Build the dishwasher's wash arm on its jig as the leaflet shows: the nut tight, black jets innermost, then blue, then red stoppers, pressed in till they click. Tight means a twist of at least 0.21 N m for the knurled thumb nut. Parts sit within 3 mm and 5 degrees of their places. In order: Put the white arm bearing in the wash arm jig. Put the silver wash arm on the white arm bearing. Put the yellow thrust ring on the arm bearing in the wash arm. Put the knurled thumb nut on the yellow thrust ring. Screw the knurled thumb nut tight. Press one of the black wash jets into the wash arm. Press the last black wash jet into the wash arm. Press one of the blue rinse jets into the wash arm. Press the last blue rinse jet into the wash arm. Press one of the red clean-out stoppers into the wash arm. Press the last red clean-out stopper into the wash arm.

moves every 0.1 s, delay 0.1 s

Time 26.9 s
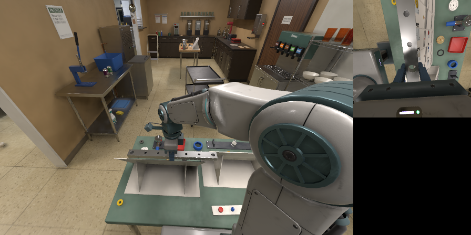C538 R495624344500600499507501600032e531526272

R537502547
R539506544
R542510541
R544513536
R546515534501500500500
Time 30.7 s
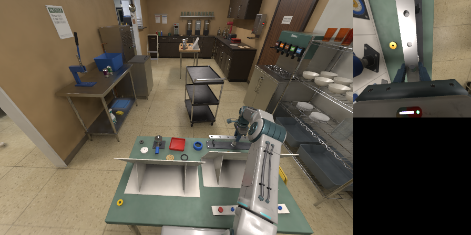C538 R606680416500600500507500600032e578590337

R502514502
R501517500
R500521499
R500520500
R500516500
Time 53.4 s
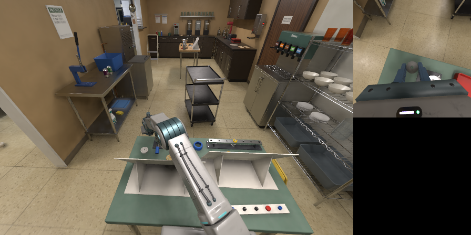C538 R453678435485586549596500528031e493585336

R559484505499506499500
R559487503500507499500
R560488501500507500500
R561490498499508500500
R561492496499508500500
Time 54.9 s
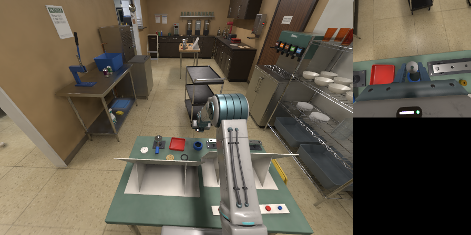C538 R543667427505587549599500490031e535559331

R561498493501505500500
R561498493500505500500
R560499493500504500500
R561501494501504500500
R562504494501504500500
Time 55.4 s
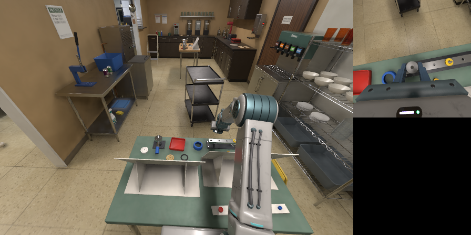C538 R574666422510586550598500482031e554558328

R560506495501503500500
R555511496501503500500
R550516497501503500500
R535519498
R520517499
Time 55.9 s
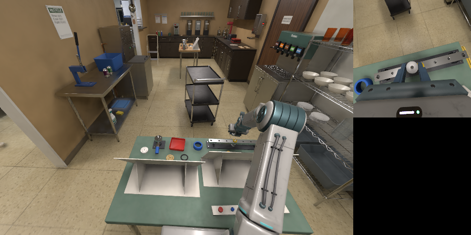C538 R602671419512586550597500476031e572565326

R508512499
R503507500
R501504500
R501503500
hold
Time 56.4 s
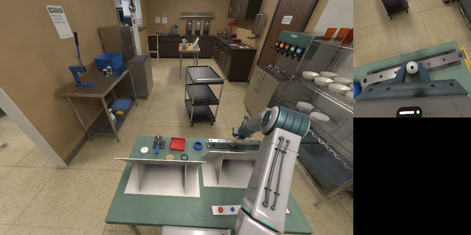C538 R608677419513586550597500476031e577569326

hold
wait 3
R498505500
R496510500
R497512500
R499510500
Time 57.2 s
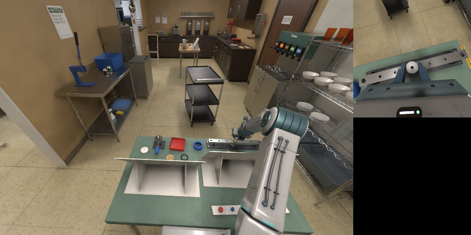C538 R607679419513586550597500476031e577570327

R500509499
R500509500
R500505500
R500502500
hold
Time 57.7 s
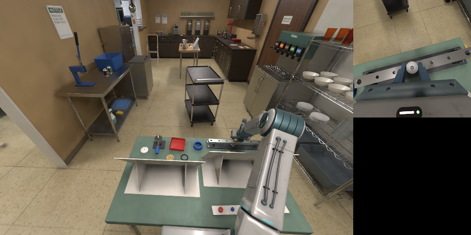C538 R607683419513586550597500476031e578573329

hold
R500501500
R500500500500501500514
hold
R499499500500500500500
hold
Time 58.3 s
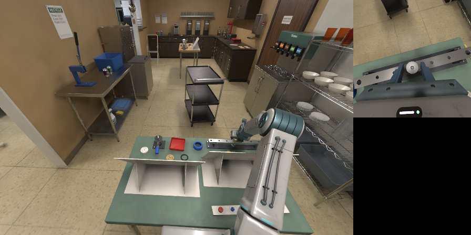C538 R607683419513585550597500475045e577573329

R500500500499499500500
R500501500494496501500
R500501500488492502500
R500501499485491503500
R499502499485490503500
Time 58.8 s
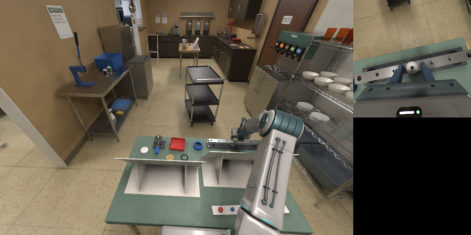C538 R607683419508591542598499482045e578574329

R499501499485490502500
R500501498485490501500
R500502499484490500500
R500502499484490499500
R500502499485490499500
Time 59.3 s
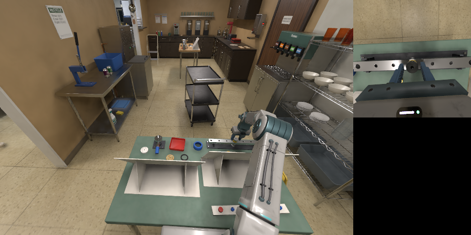C538 R607684418500599516600500499045e579584335

R500501499486487499500
R500501499491473498500
R500501500496458498500
R500500499500449499500
R500500499501448500500
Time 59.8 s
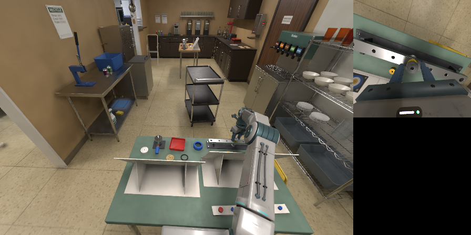C538 R607684418501600500590500544045e577596340

R500500500501447500500
R500499500501447499500
R500499500501447499500
R500499500500447499500
R500500500500447500500
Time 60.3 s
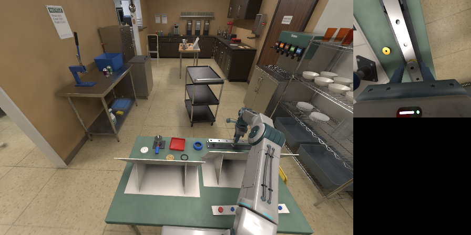C538 R607684418500600500519500598045e581596338

R500500501501447500500
R500500500501447500500
R500500499501447499500
R500500500501447499500
R500500500501449499500
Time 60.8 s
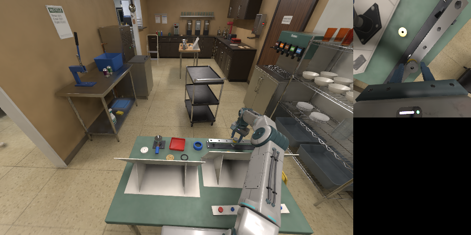C538 R607684417500600500433500574045e584598337

R500500500500458500500
R500500500500470500500e507506497
R500500500500482500500e510509496
R500500499500491500500e511509495
hold
